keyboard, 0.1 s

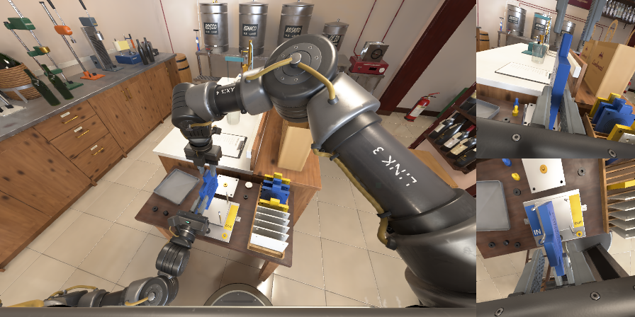R -112 454 373, 0 100 0, 96 0 -27, 34. L -134 542 313, 26 1 96, 96 -2 -26, 14. Base. Head 0 46. Camera 1616, 0 72 70, 100 0 0

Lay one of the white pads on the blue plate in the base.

R> d19 f5 s1 x15 L> f2 k2 l5 x13
